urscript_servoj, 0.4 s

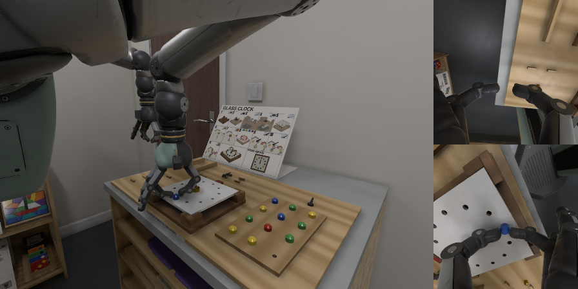R joints 110 15 -109 127 -67 7 44, 364 -32 56, 0 1 -100, -91 41 0, 11, tips 0 -16 129, 23 83 143, 0 12 131, -23 82 143. L joints 133 51 -135 113 -71 20 -121, 485 324 126, 0 -1 -100, 7 -100 1, 18, tips 0 19 129, 23 -103 129, 0 -17 130, -23 -102 129. Torso joints 706. Base. Camera 93 -452 303, 69 69 -22, 71 -71 0
servoj([1.9233, 0.2631, -1.9094, 2.2120, -1.1709, 0.1273, 0.7713]) # right
rq_move(233) # right
set_thumb([0.000, -0.016, 0.129]) # right
set_index([0.023, 0.083, 0.143]) # right
set_middle([0.000, 0.012, 0.131]) # right
set_ring([-0.023, 0.082, 0.143]) # right
servoj([2.3232, 0.8899, -2.3560, 1.9683, -1.2457, 0.3524, -2.1204]) # left
rq_move(219) # left
set_thumb([0.000, 0.019, 0.129]) # left
set_index([0.023, -0.103, 0.129]) # left
set_middle([0.000, -0.017, 0.130]) # left
set_ring([-0.023, -0.102, 0.129]) # left
set_torso([0.706])
set_base([0.000, 0.000, 0.0000])

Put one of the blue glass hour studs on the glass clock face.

servoj([1.9518, 0.3005, -1.8963, 2.2297, -1.1819, 0.1609, 0.7339]) # right
rq_move(226) # right
set_thumb([0.000, -0.018, 0.129]) # right
set_index([0.023, 0.087, 0.140]) # right
set_middle([0.000, 0.015, 0.131]) # right
set_ring([-0.023, 0.086, 0.141]) # right
servoj([2.3236, 0.8896, -2.3556, 1.9694, -1.2460, 0.3524, -2.1191]) # left
set_middle([0.000, -0.016, 0.130]) # left
set_ring([-0.023, -0.103, 0.129]) # left
set_base([0.000, 0.000, 0.0002])
